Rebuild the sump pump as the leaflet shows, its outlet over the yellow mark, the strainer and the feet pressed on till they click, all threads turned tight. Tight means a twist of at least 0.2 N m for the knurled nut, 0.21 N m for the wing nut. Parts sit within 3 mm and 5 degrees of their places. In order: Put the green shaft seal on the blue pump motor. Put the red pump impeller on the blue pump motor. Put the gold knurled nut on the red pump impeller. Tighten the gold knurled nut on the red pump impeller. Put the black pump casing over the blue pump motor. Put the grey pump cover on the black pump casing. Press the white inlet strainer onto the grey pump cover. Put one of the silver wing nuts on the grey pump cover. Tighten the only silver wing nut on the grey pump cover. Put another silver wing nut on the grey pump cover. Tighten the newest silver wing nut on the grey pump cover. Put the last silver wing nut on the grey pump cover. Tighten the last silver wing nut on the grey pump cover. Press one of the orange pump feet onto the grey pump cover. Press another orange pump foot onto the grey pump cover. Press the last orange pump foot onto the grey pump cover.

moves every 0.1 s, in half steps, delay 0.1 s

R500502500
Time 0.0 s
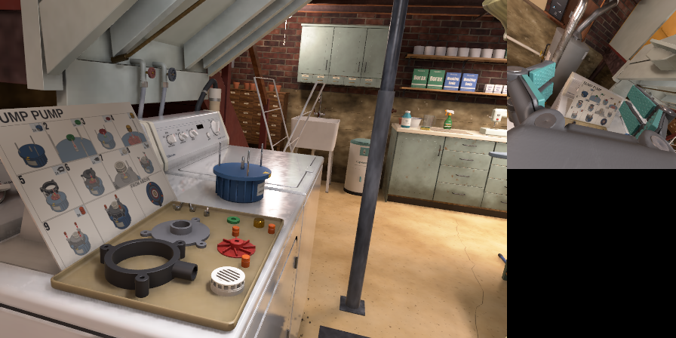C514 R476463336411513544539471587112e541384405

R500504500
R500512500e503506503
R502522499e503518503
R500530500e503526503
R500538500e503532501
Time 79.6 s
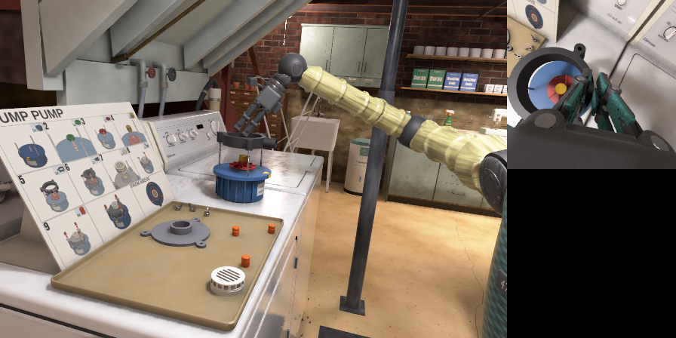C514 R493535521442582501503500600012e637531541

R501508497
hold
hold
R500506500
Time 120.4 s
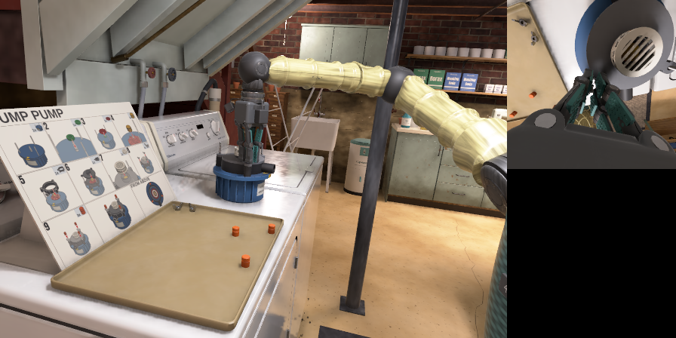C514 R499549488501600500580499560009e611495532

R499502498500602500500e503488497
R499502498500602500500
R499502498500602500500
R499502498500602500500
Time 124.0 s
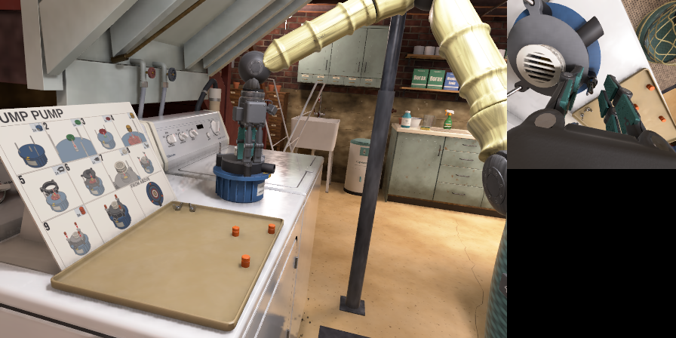C514 R499549488500600500545500411039e605435487

R499502498500384500500
R499500498500384500500
R500502500500384500500
R500504500500386500500
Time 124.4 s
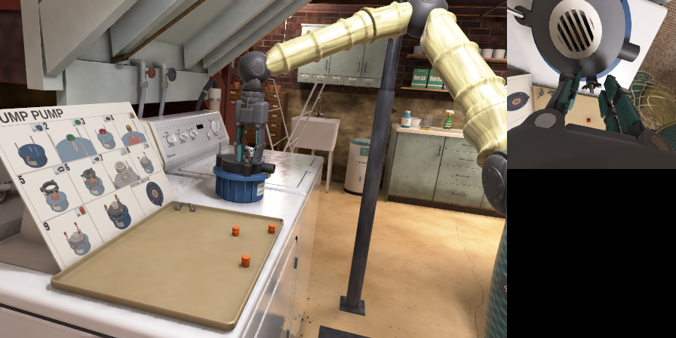C514 R499549488500600501600500490039e611453507

R499504498500390500500
R501502496500390500500
R501500497500392500500
R500502500500394500500
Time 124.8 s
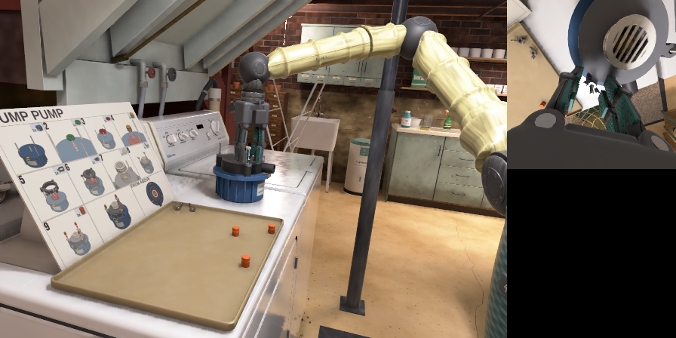C514 R499549488500600501574500567039e612465517

R500502500500394500500
R499502498499394498500
R501502497499394498500
R499502498500396500500
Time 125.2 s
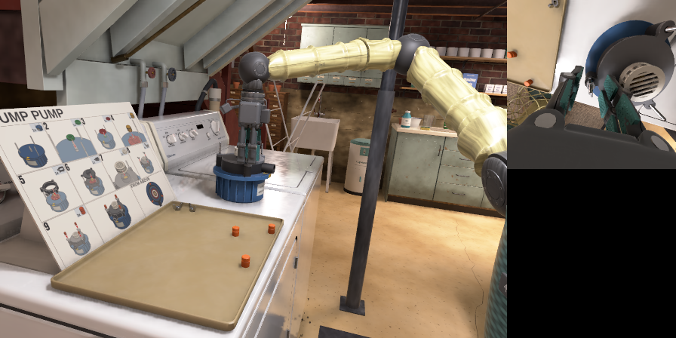C514 R499549488500600500512500599039e612473522

R501502497500398500500e498552526
R501502497500398500500e497560529
R500504500500398500500
R499502498500398500500
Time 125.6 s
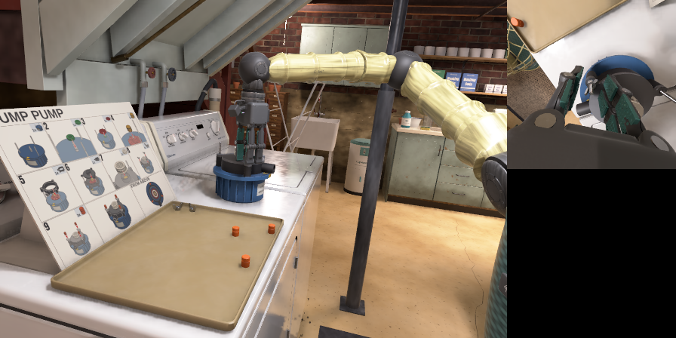C514 R499549489500600500431500572039e612486529

R501500496500398500500
R501500497500398500500
R500502500499400498500
R500502500500400500500
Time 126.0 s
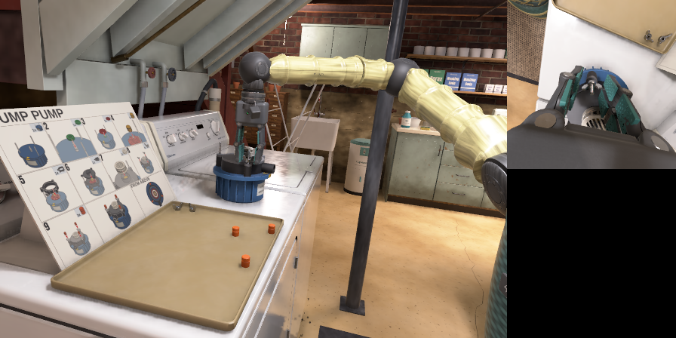C514 R499549489500600500400500502039e612490530

R499502498500398500500
R501500497500398500500
R499500498500398500500
R499502498500398500500
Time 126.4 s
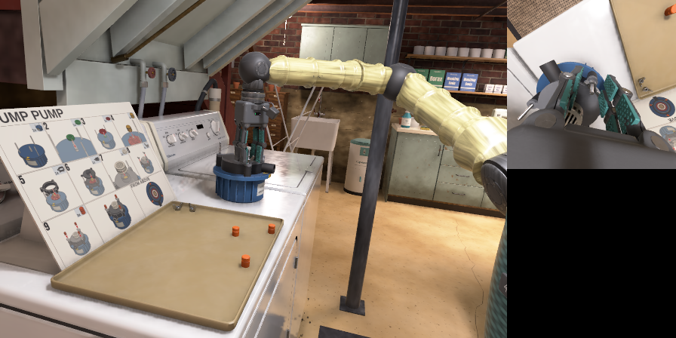C514 R499549489500600500427500431039e611494532

R499502498500398500500
R501502497500398500500
R501502497500400500500
R499502498500426500500
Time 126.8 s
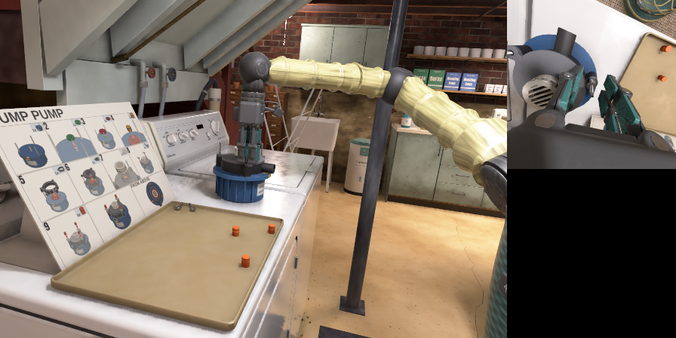C514 R499549488500600500487500401039e611496532

R500500500500466500500
hold
hold
R499502498500502500461
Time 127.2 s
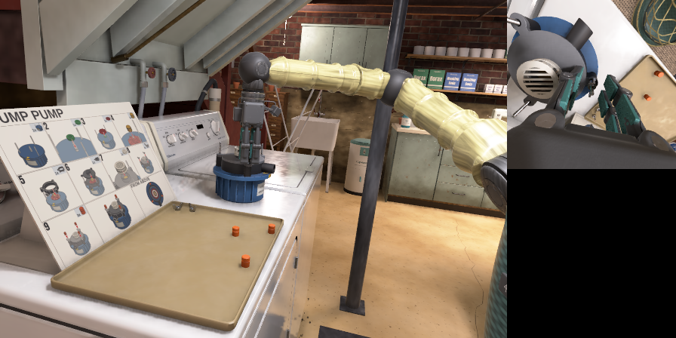C514 R499549489500600500511500401039e611497533

hold
hold
hold
hold
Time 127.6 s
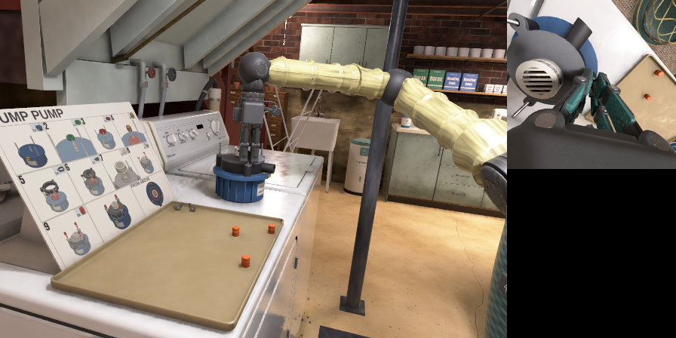C514 R499549488500600500511500401009e611497533

R500500500502526499500
R500500500502568499500
R500500500500594500500
R500500500500602500500
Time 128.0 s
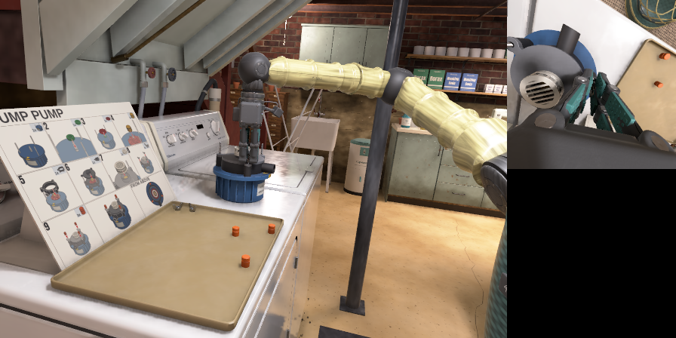C514 R499549488500600500468500405008e611496532

R500500500502604499500
R500500500502604499500
R500500500500604500500
R500500500500602500500
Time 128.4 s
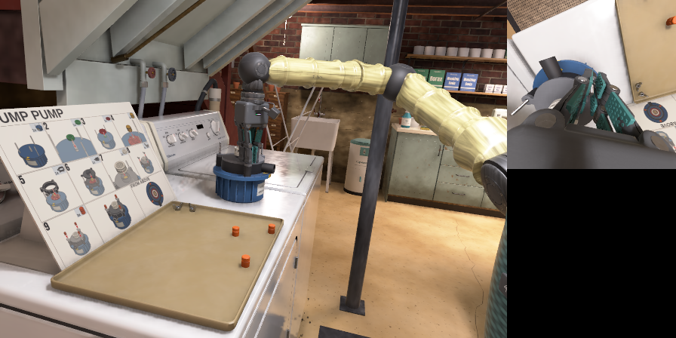C514 R499549488500600500415500447008e611493531

R500500500502602499500
R500500500502604499500
R500500500500604500500
R500500500500602500500
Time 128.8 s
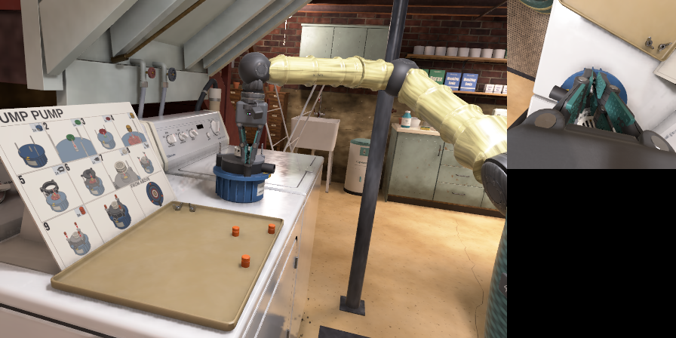C514 R499549488500600500405500531008e612489530

R500500500502602499500
R500500500502602499500e501480491
R500500500500602500500
R500500500500604500500
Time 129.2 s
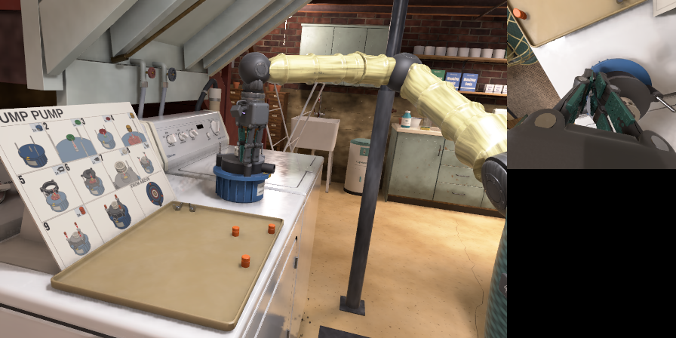C514 R499549488500600500454500589008e612485528

R500502500502602499500
R500502500502602499500
R500502500499604498500
R500502500499604498500
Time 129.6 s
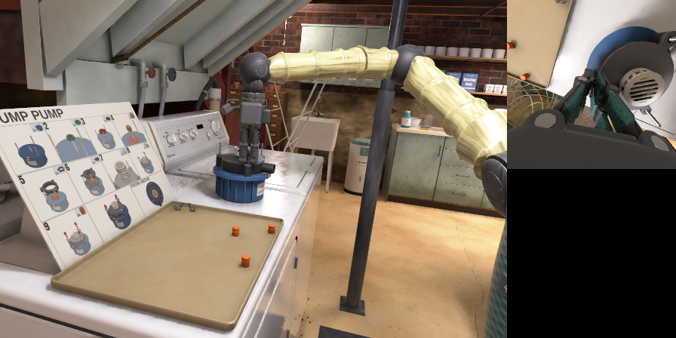C514 R499550488500600500521500598008e613480526

R500502500500606500500
R499502498500606500500
R499502498499606498500
R499502498499608498500
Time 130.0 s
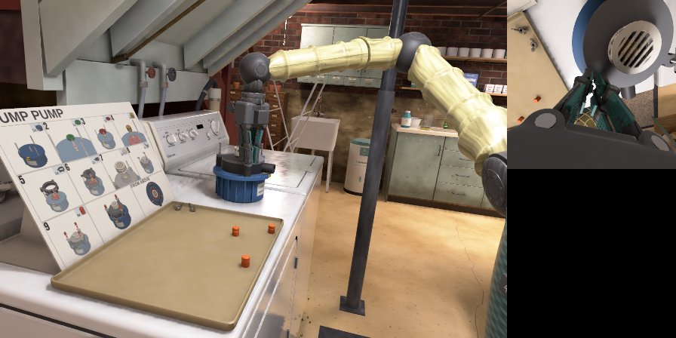C514 R499550488500600500585500552008e613472522

R499502498499606498500
R500502500500608500500
R499502498500610500500e494446460
R499502498499612498500
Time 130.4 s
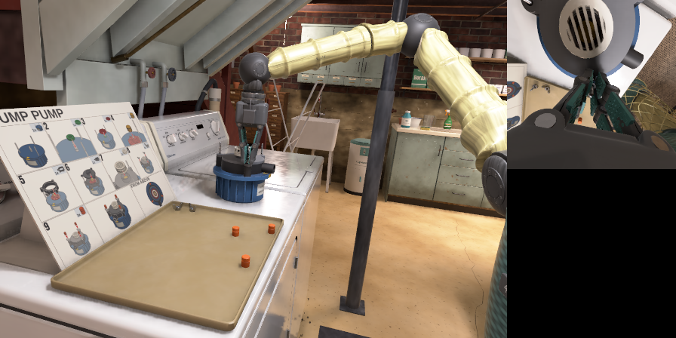C514 R499550488500600500596500473008e612461514

R499502498500612500500
R499502498502598499500
R499500498502566499500
R499500498500544500500
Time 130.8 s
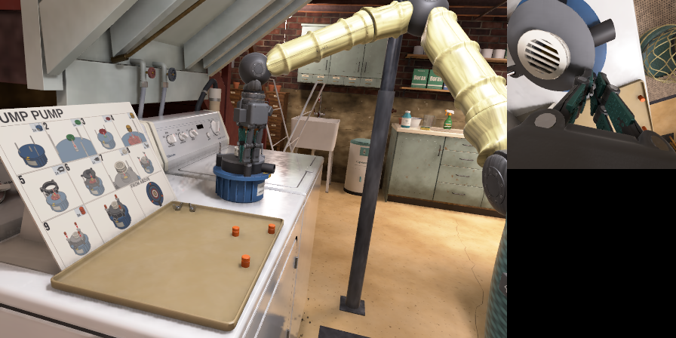C514 R499550488500600500547500412008e609447501

R500500500499536498500
R499502498499536498500e487464458
R499502498499536498500e473436416
R499500498502534499500e462424392
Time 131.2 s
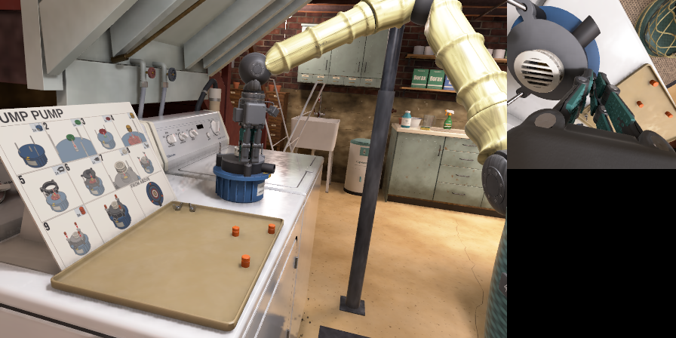C514 R499550488500600499524499403008e608442496

R499500498502522499500e473450423
hold
R500500500
hold
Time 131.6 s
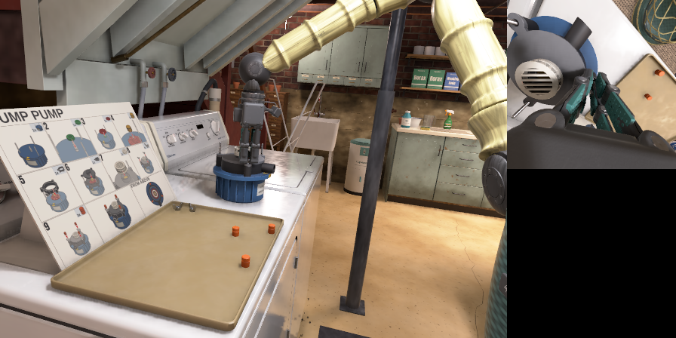C514 R499550488500600500511500401008e603432481

R500500500502498499531
hold
hold
hold
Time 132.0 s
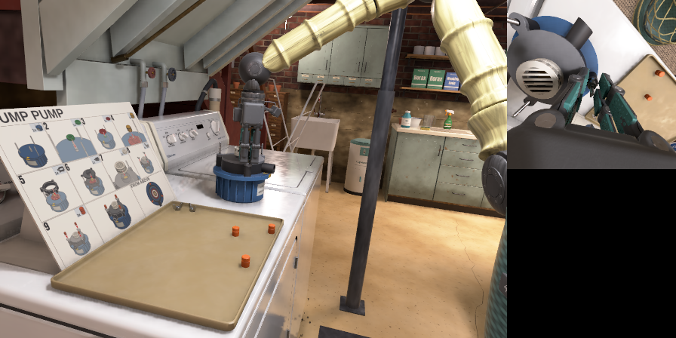C514 R498550488500600500512500401032e602432481

R499502498500496500500
R499502498500456500500
R501504497500408500500
R503504501500388500500
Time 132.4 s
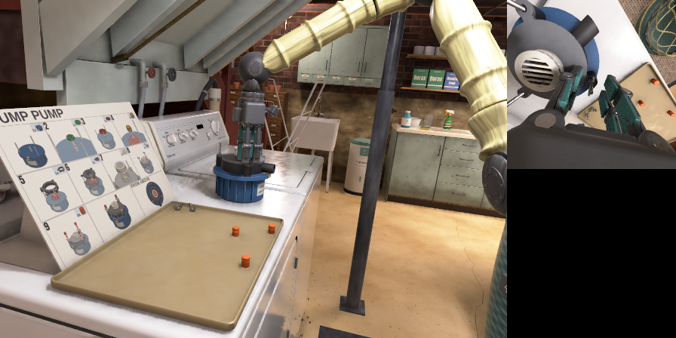C514 R498549488500600500535500406040e603433484

R501504502500384500500
R499502498500382500500
R499502496500382500500
R499502498500386500500
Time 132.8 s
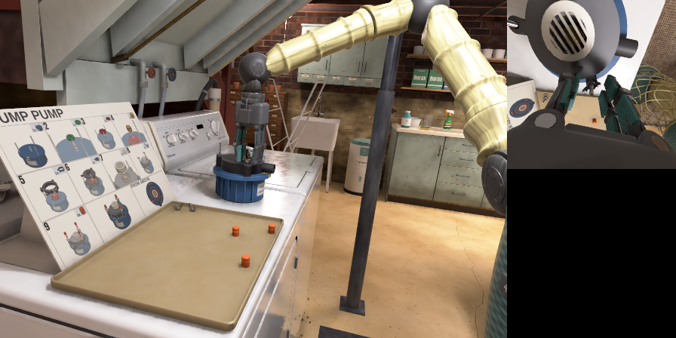C514 R499550488500600500595500469040e609447502

R500502500500388500500
R502502499500390500500
R501502497500394500500
R499502498500394500500
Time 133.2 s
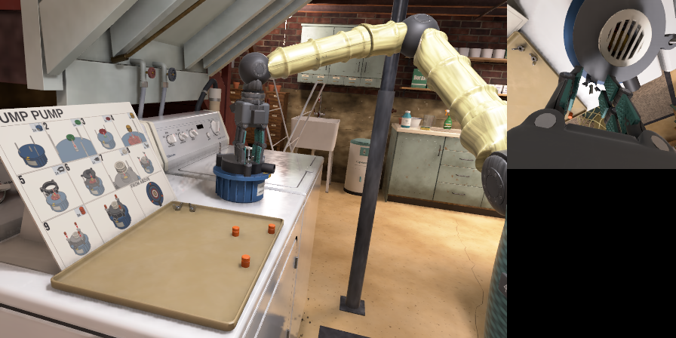C514 R499550488500600500586500551040e612461514

R499502498500394500500
R501502497500394500500
R501502497500394500500
R500502500500394500500
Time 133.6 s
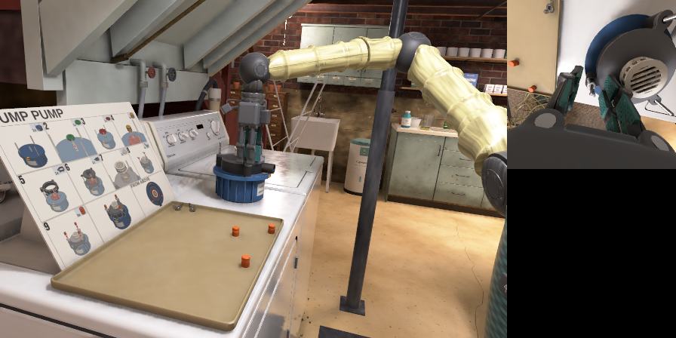C514 R499550488500600500522500598040e613472522

R500502500500396500500
R499502498500398500500e495558527
R501502497500398500500
R500504500500400500500
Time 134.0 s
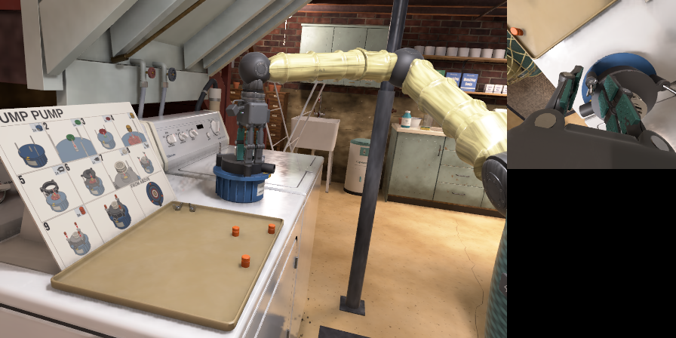C514 R499550488500600500446500584040e612482527

R499500498500398500500
R501500496500398500500
R501500497500398500500
R500502500500398500500
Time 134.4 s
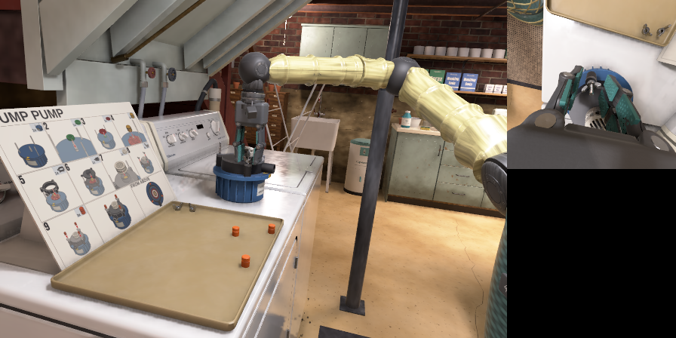C514 R499549488500600500402500522040e612489530

R499502498500398500500
R499502498500398500500
R501502497500398500500
R501502497500398500500
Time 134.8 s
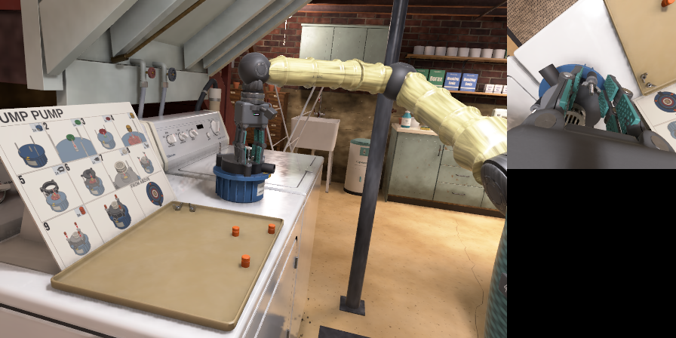C514 R499550488500600500416500446040e611492531

R499502498500398500500
R499500498500400500500
R501500497500400500500
R501502497500408500500
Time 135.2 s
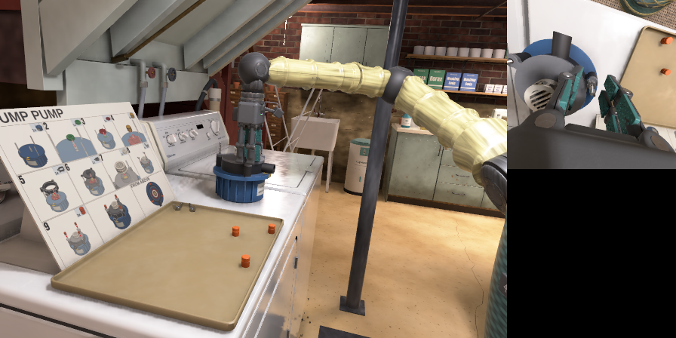C514 R499549488501600500487500401040e611496532

R500502500500446500500
R500500500501482502500
R499500498
hold
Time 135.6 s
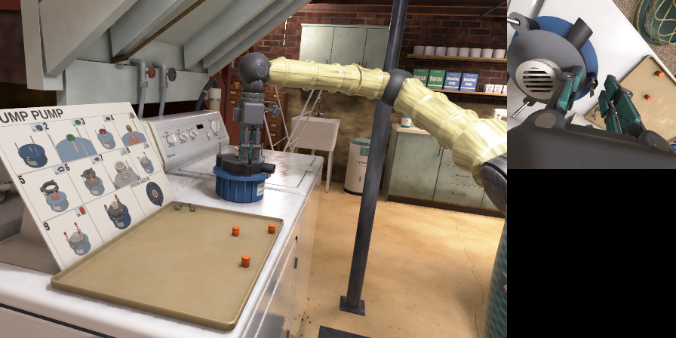C514 R499549488500600500512500401040e611497533

R499502498
R499502498500502500461
hold
hold
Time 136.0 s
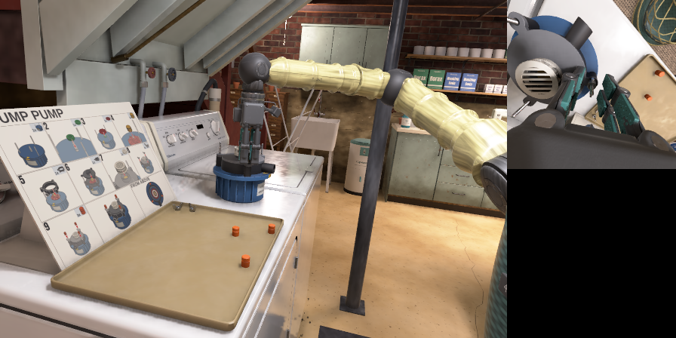C514 R499550488500600500511500401023e611497533

hold
hold
R500500500500526500500
R500500500500568500500
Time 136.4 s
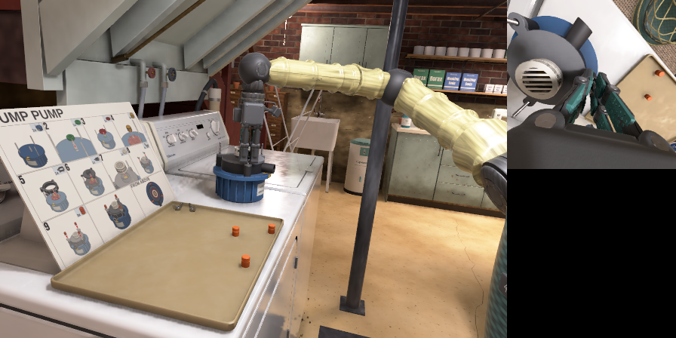C514 R499550488500600500508500400009e611497533

R500502500500594500500
R500502500500602500500
R500502500500604500500
R500502500500602500500
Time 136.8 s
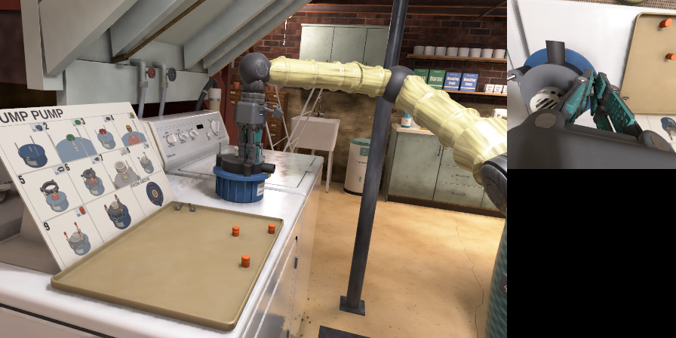C514 R499550488500600500434500425009e611494532

R500502500500602500500
R500502500500602500500
R500502500500602500500
R500502500500602500500
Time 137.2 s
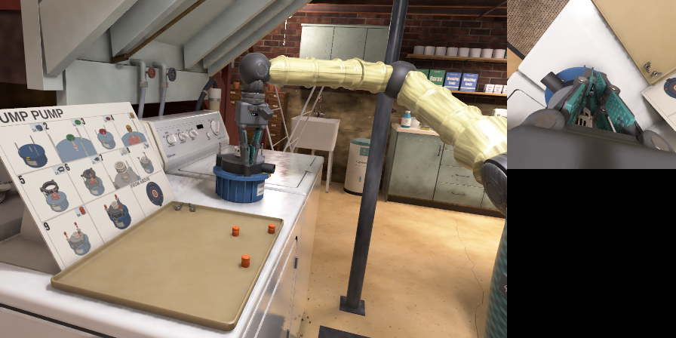C514 R499550488500600500400500492009e612491530

R500502500500604500500
R500502500500604500500
R500502500500602500500
R500502500500602500500e502482493
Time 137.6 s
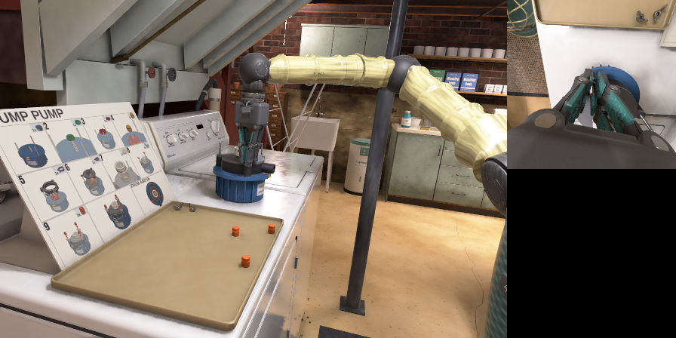C514 R499550488500600500418500557009e612487529

R500502500500602500500
R500502500500602500500
R500502500500602500500
R500502500500602500500
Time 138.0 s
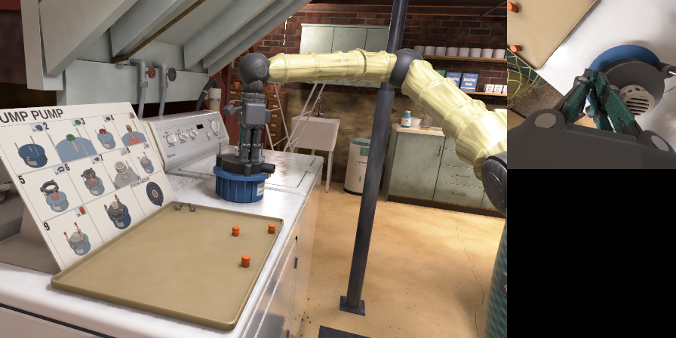C514 R499550488500600500482500598008e612483527

R500502500500602500500
R500502500500604500500
R499502498500606500500
R499502498500606500500
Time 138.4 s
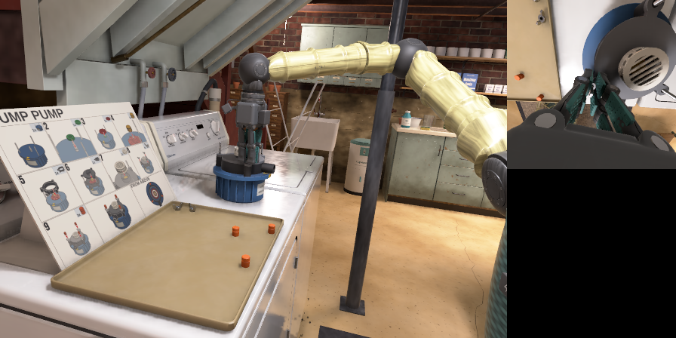C514 R499550488500600500565500576008e612474523

R499502498500608500500
R500502500500606500500
R499502498500606500500
R499502498500608500500
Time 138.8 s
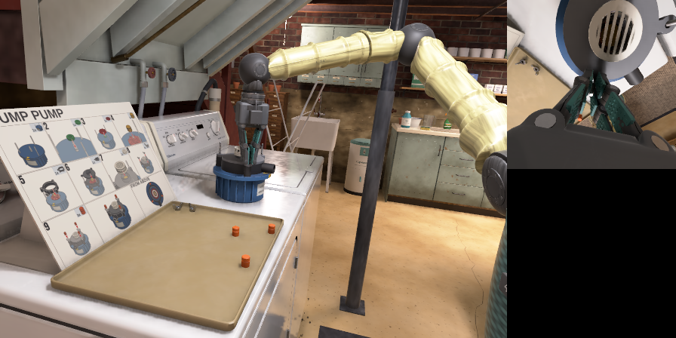C514 R499550488500600500599500515008e612466518

R499502498500610500500e494446458
R499502498499612498500
R499502498499612498500
R499502498502596499500
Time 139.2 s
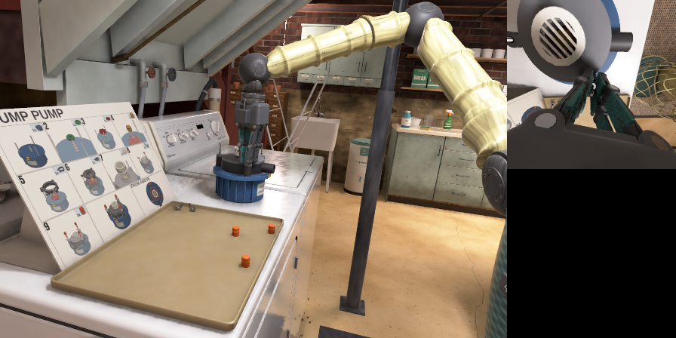C514 R499550488500600500576500435008e611454509

R499502498502566499500
R499502498500544500500e494478477
R499502498500536500500
R499502498499536498500e486462454
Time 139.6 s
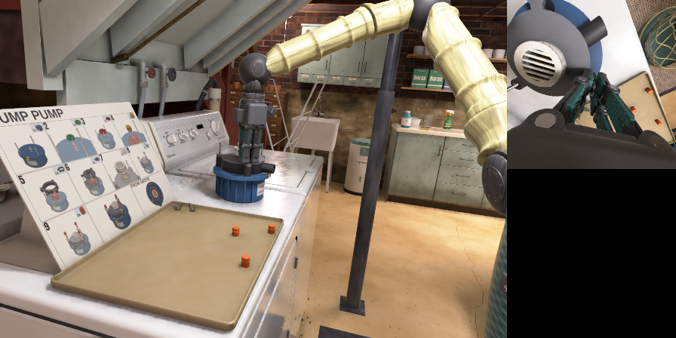C514 R499550488500600500534500406008e609445499

R501502497499536498500e472432412
R499502498502534499500e464424392
R499502498502522499500e473450423
hold
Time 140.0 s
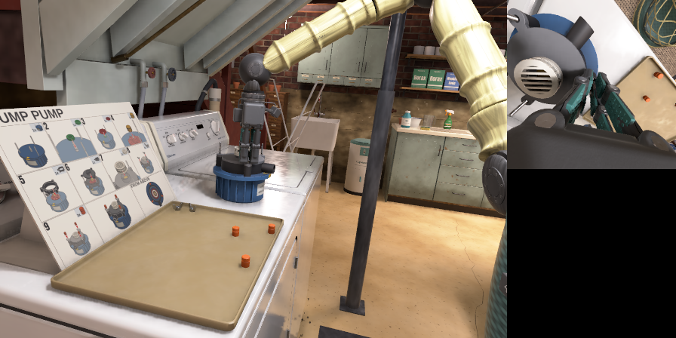C514 R499550488500600500513500401008e604434485

hold
R500502500502500499531
hold
hold
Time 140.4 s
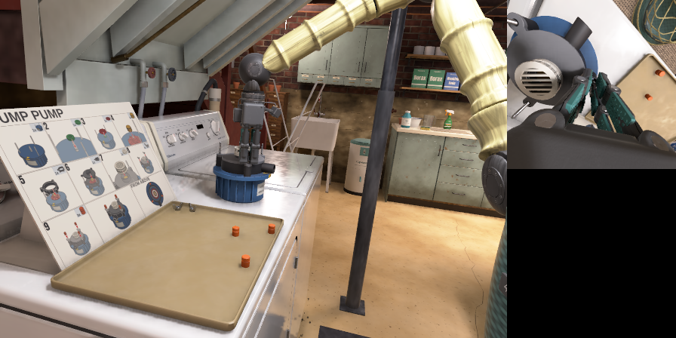C514 R498550488500600500511500401018e602432481

hold
R502500499500494500500
R501502497500454500500
R499502498500408500500
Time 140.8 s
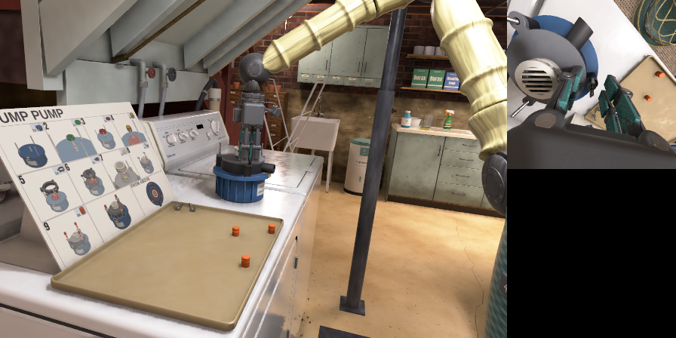C514 R499550488500600500517500402040e602432481

R501504502500388500500
R501504502500384500500
R499502498500382500500
R499500496500384500500
